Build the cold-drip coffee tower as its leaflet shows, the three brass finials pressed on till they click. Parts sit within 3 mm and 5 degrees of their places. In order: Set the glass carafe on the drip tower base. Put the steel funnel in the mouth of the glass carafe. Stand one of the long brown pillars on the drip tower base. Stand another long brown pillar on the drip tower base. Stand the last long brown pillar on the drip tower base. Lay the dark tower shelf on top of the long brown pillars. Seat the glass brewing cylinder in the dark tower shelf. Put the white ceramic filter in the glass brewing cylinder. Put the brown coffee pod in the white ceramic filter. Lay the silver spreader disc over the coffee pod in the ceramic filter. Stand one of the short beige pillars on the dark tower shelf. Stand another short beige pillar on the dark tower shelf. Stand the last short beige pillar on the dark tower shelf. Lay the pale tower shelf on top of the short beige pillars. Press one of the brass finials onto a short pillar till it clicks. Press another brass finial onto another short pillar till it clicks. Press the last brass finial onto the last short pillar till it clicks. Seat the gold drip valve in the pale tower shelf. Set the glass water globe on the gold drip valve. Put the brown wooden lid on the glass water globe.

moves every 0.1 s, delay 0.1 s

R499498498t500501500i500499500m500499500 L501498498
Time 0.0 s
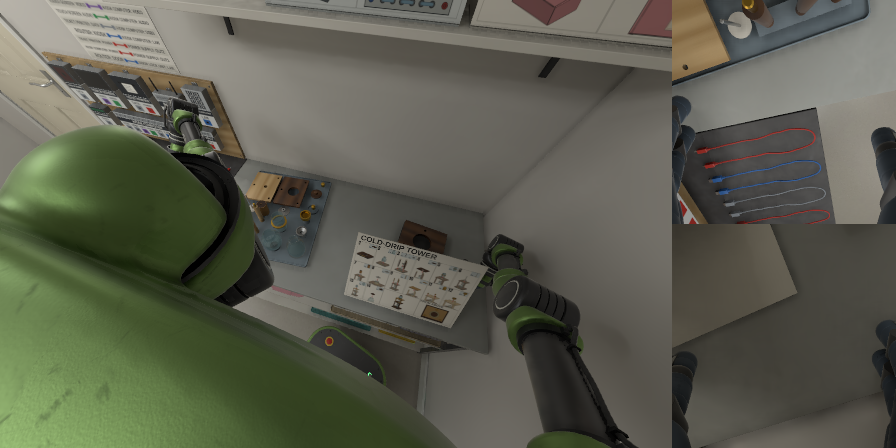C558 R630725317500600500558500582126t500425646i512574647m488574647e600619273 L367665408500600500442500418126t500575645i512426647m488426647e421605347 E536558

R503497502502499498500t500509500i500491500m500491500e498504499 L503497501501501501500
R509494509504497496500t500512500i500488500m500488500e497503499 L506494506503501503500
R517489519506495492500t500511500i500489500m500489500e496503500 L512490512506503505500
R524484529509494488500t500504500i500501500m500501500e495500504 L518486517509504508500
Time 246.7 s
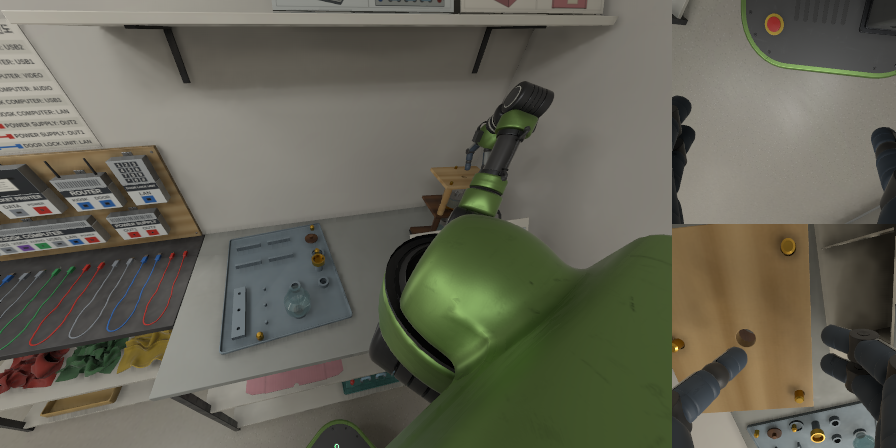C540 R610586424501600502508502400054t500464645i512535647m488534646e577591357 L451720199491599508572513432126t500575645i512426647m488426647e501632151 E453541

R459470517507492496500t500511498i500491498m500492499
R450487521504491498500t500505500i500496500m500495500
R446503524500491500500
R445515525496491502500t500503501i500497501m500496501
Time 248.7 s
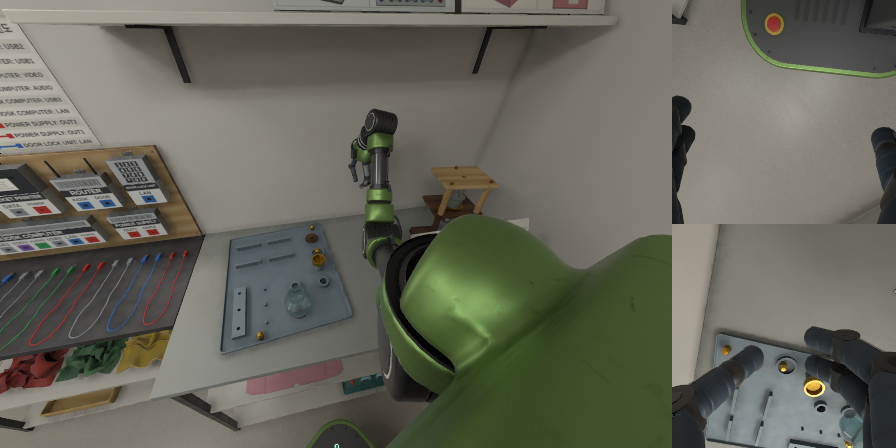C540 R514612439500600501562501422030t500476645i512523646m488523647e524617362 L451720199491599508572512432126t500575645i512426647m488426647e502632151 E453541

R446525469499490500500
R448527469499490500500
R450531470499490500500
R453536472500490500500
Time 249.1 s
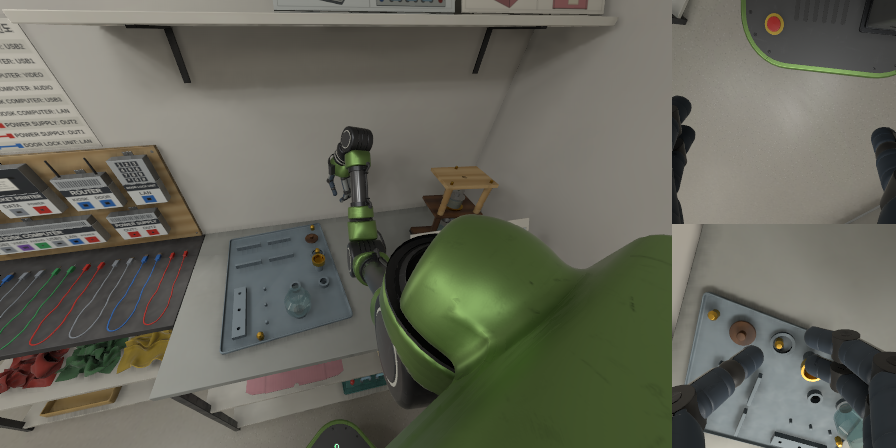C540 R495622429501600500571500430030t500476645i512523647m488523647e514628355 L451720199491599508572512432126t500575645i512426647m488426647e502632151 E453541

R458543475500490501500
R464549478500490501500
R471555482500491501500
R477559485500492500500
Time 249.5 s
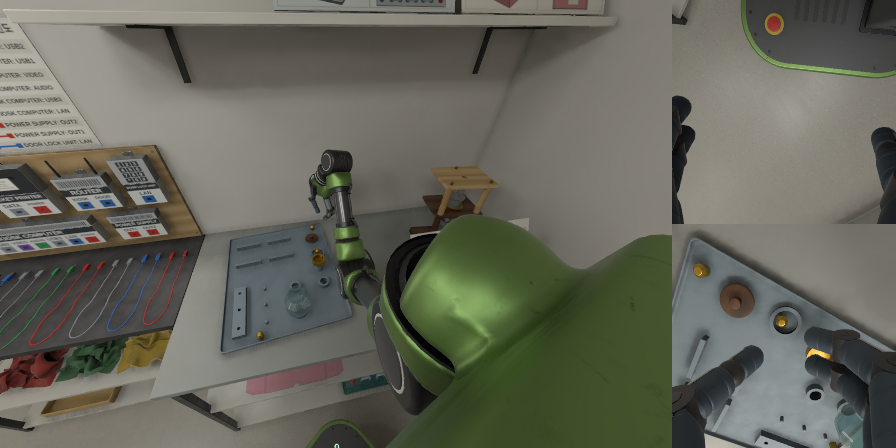C540 R480637421500600500579500439030t500476646i512523647m488523647e510638344 L451720199491599508572512432126t500575645i512426647m488426647e502632151 E453541

R484560489
R490559493500497500500
R495551496
R499539497
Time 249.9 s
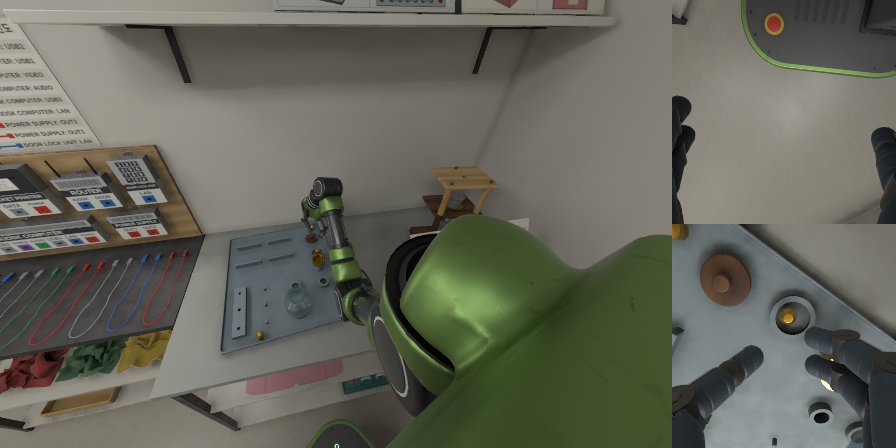C540 R475659417501600500583499444030t500476646i512523647m488523647e510646335 L451720199491599508572512432126t500575645i512426647m488426647e502632151 E453541

R500525498
hold
hold
R500500499
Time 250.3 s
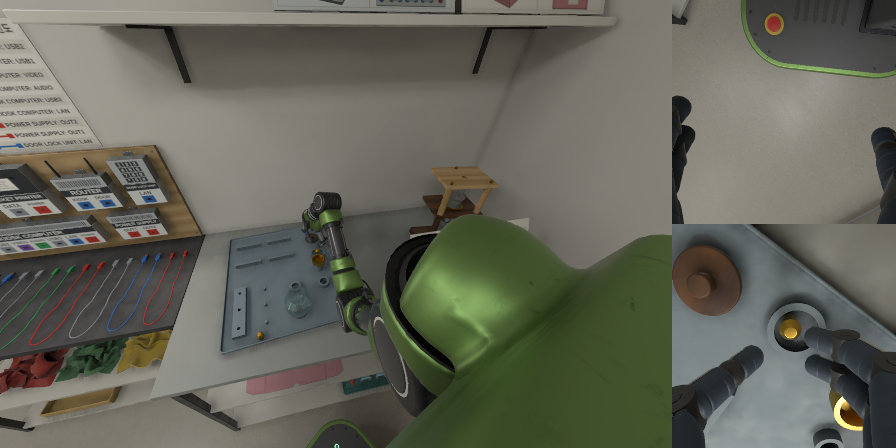C540 R475667417500600500583500444030t500476646i512523647m488523647e511648332 L451720199491599508572512432126t500575645i512426647m488426647e502632151 E453541

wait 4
R501499499
hold
hold
R502506499
R503514499
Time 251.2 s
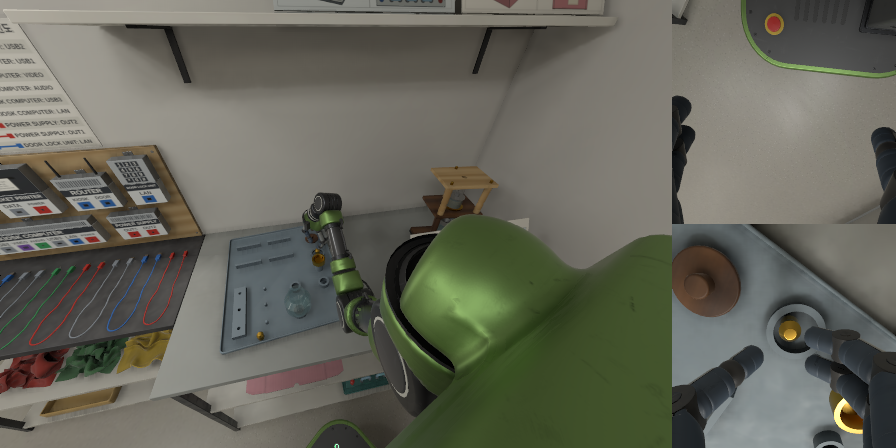C540 R475668417500600500583500444030t500476646i512523647m488523647e511648332 L451720199491599508572513432126t500575645i512426647m488426647e502632151 E453541

R503521498
R502521498
R501519499
R500515499
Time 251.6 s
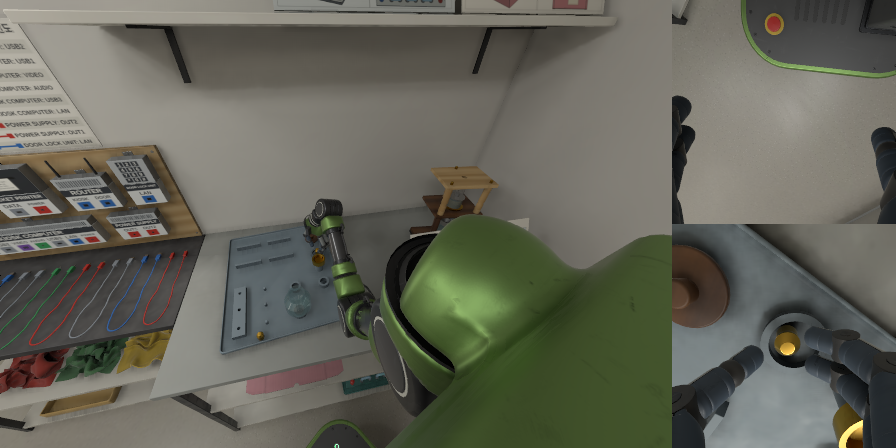C540 R476675417500600500583500444030t500476646i512523647m488523647e512650329 L451720199491599508572513432126t500575645i512426647m488426647e502632151 E453541

R500509499
hold
hold
hold
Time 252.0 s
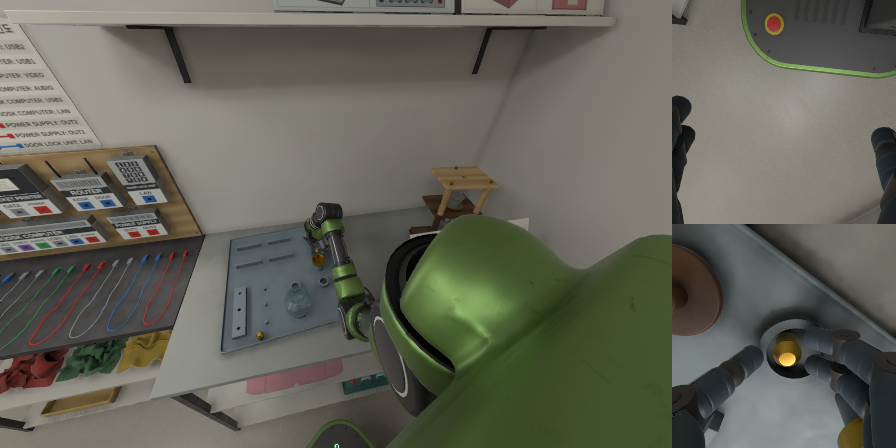C540 R476677417501600500583500444030t500476646i512523646m488523647e512650329 L451720200491599509572513432126t500575645i512426647m488426647e502632152 E453541

Rt500508500i500493501m500492500
Rt500512500i500489501m500488500
Rm500489500
Rt500501500i500494500m500494500
Rt500504498i500499499m500499499
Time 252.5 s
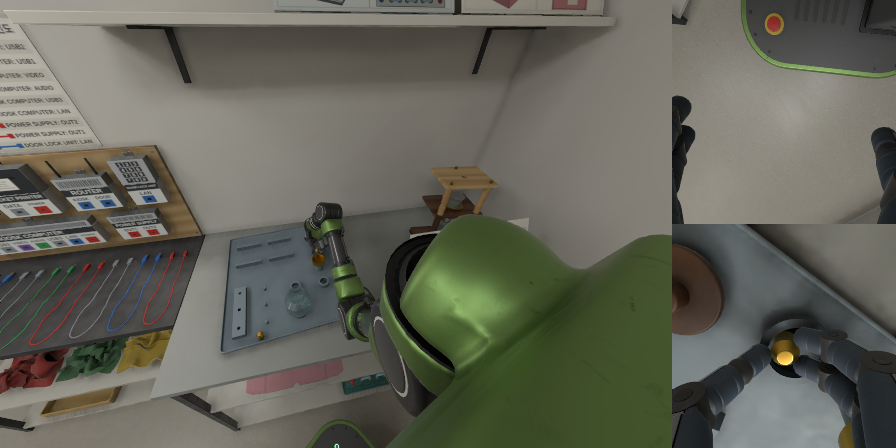C540 R476677417500600501583500444015t500482647i512515647m488513647e512650329 L451720200491599509572513432126t500575645i512426647m488426647e502632152 E453541

Rt500509496i500496498m500496498
Rt500515494i500492497m500492496
Rt500520492i500487496m500488495
Ri500488495
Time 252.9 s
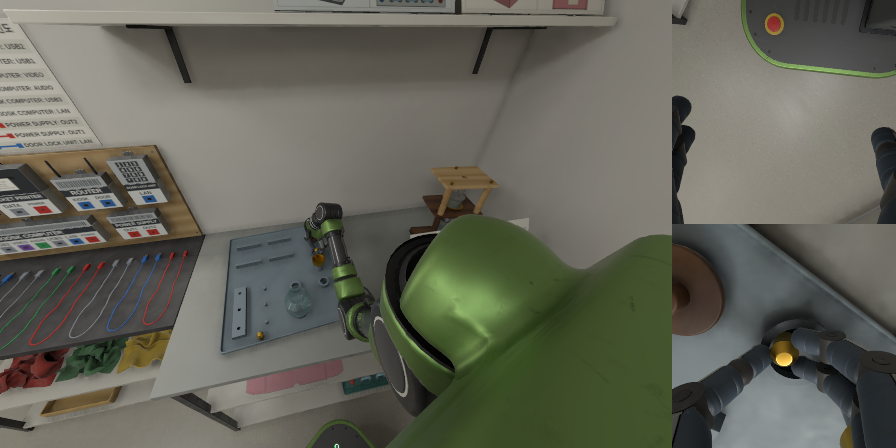C540 R475678417500600501583500444012t500483646i512513646m488512646e512650329 L451720200491599508572512432126t500575645i512426647m488426647e502632151 E453541

Rt500519492
hold
hold
R502490498i500490496
R502478498
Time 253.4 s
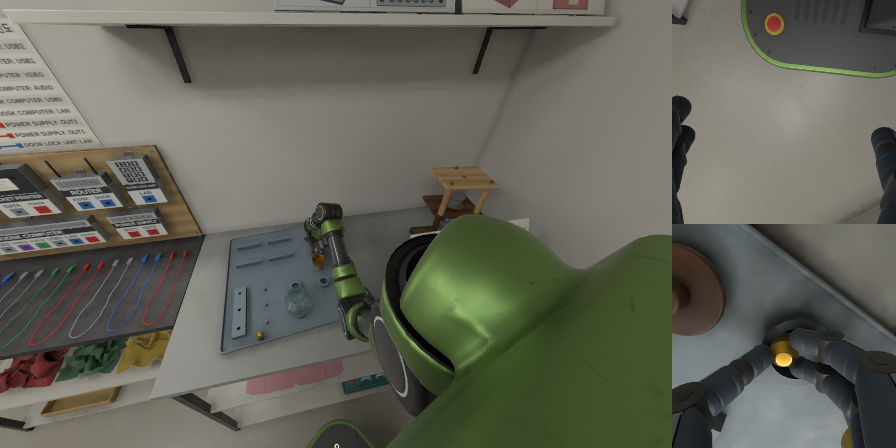C540 R475678417500600501583500444012t500483646i512513646m488511645e512650329 L451720199491599508572512432126t500575645i512426647m488426647e502632151 E453541

R502460499
R502448500t500515494i500490496m500491496
R505440502500501500500t500512495i500491497m500492497
R509437504500503500500
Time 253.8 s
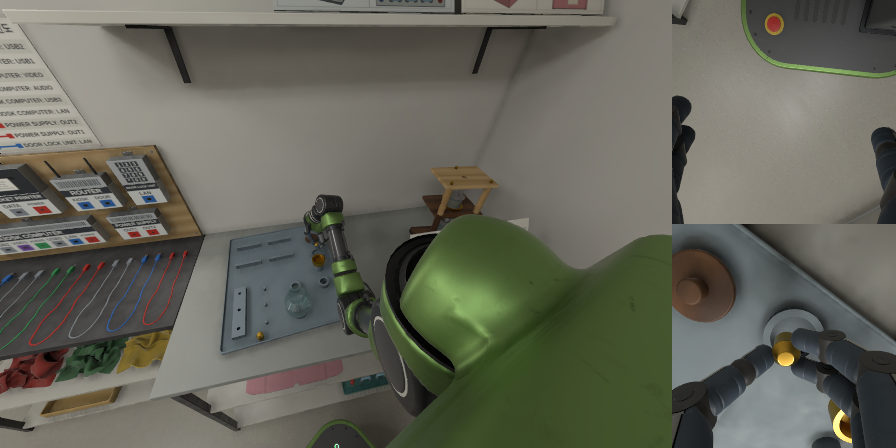C540 R476664417500600501583500444011t500485645i512514646m488512646e511647334 L451720199491599508572513432126t500575645i512426647m488426647e502631151 E453541

R516437508499507500500
R523439511499510500500
R530443514500511500500
R535447517500511499500t500512496
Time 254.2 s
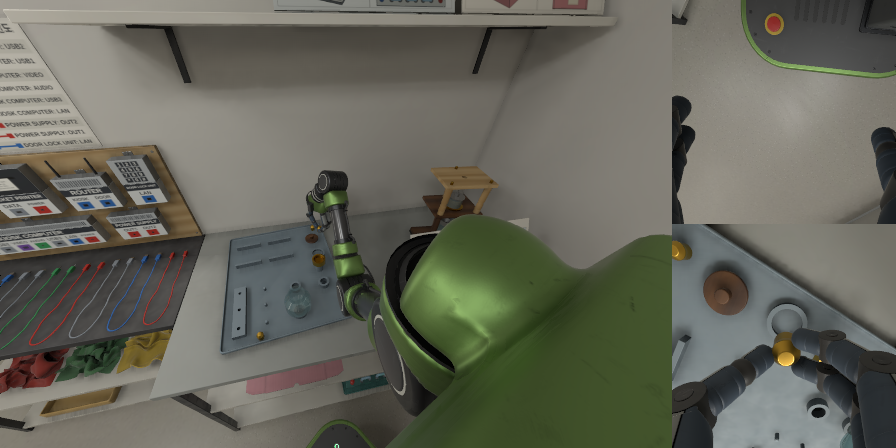C540 R482643421500600500578500437012t500485645i512514646m488512646e512638344 L451720199491599508572512432126t500575645i512426647m488426647e502632151 E453541

R541452520500512499500
R545458523500512499500
R549464524500512500500
R551468525500512500500
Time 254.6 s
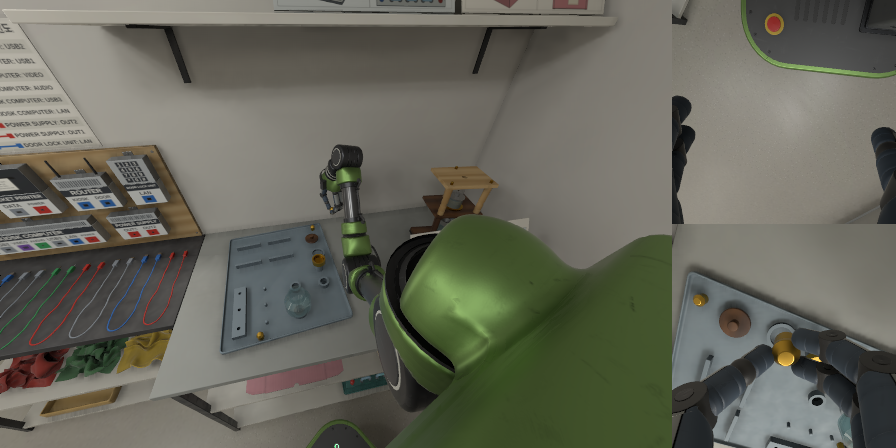C540 R496627428501600500568500427012t500485645i512514646m488512646e517629354 L451720199491599508572512432126t500575645i512426647m488426647e502632151 E453541

R553469525500512500500
R554470525500512499500
R554471523500512499500
R555471521500512499500
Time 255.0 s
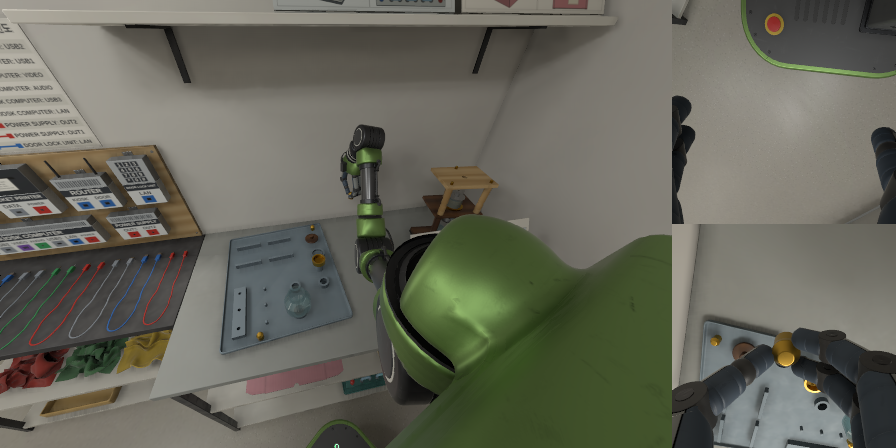C540 R515616438501600499557499418012t500485645i512514646m488512646e526618362 L451720199491599508572513432126t500575645i512426647m488426647e502631151 E453541

R555470519501512500500
R557470517501512499500
R557470515501512499500
R558470512500512499500
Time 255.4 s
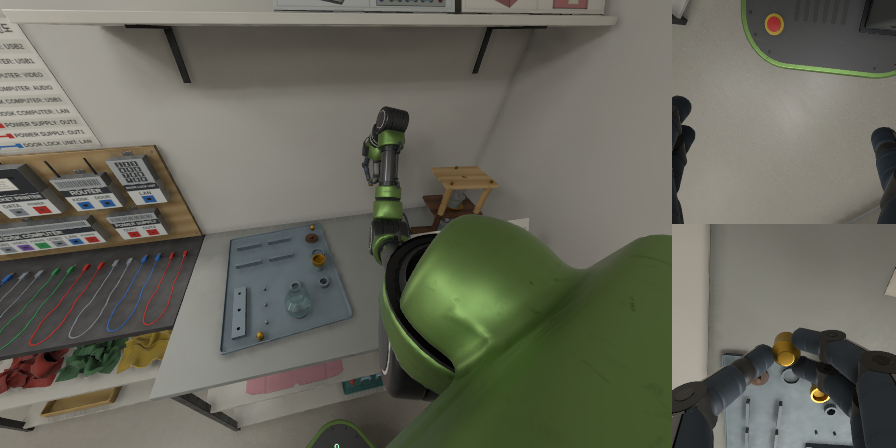C540 R535606445501600499544499410012t500485645i512514646m488512646e536607367 L451720199491599508572513432126t500575645i512426647m488426647e502632151 E453541

R558470510500512500500
R559470508501512500500
R559471505501512499500
R559471503501512499500t500512495i500490496m500491497
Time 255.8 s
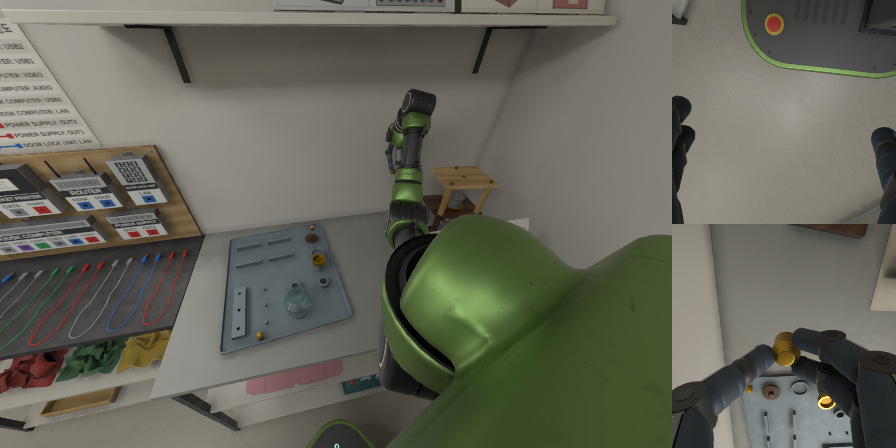C540 R555596449501600499530498405012t500485645i512514646m488512646e547595369 L451720199491599508572513432126t500575645i512426647m488426647e502632151 E453541

R559471501500512499500
R559471500500512500500
R559471498500512500500
R559471498501512499500t500514494i500488495m500489496
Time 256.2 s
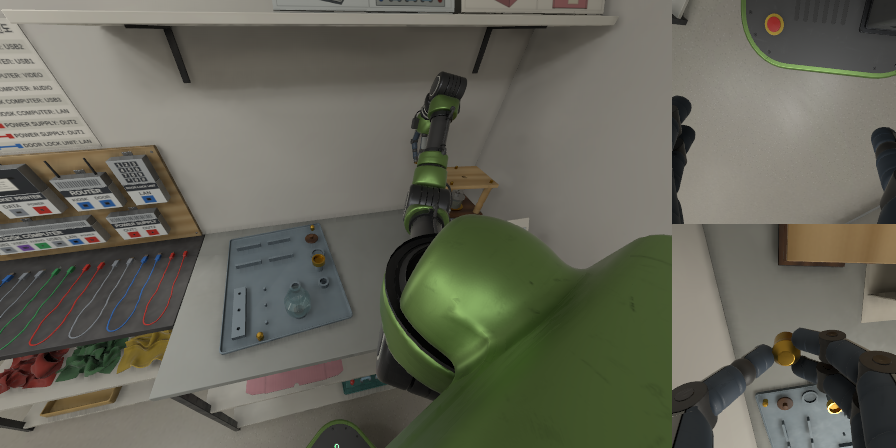C540 R576587450501600498516498401012t500485645i512514646m488512646e557581369 L451720199491599508572513432126t500575645i512426647m488426647e502632151 E453541

R557473497501511499500t500516493i500487495m500488495
R554477497500510499500i500486495
R550486498500510500500
R546498498500509499500i500486494
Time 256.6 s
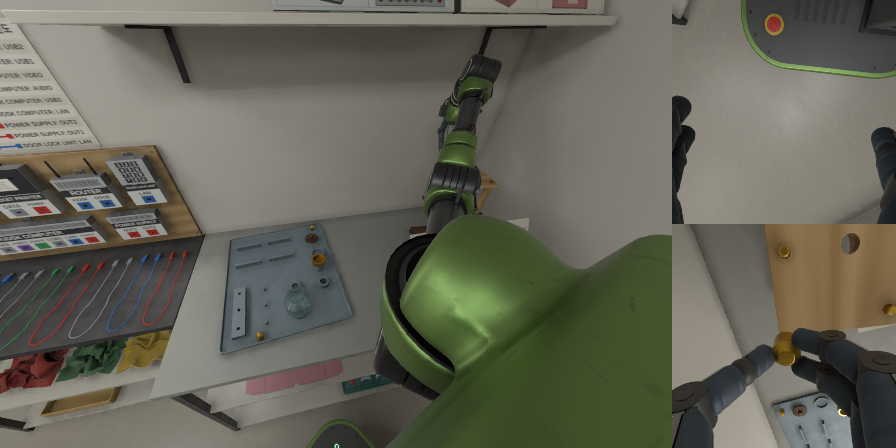C540 R596578450501600497503497400011t500485645i512514646m488512646e566564366 L451720199491599508572513432126t500575645i512426647m488426647e502632151 E453541

R536516498501507499500
R525530499501505499500
R513534500t500513495i500488496m500490496
R505529500t500511496i500490496m500492497
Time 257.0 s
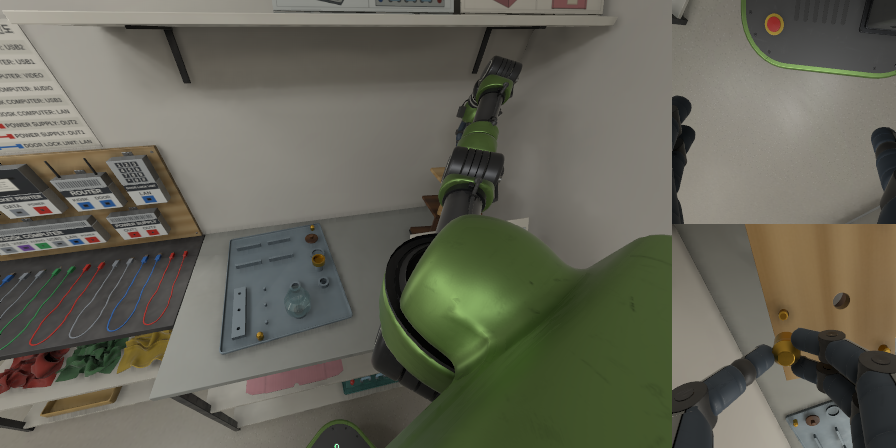C540 R608584450501600498494498400011t500485645i512514646m488512646e570564364 L451720199491599509572513432126t500575645i512426647m488426647e502632152 E453541

R501517499
hold
hold
hold
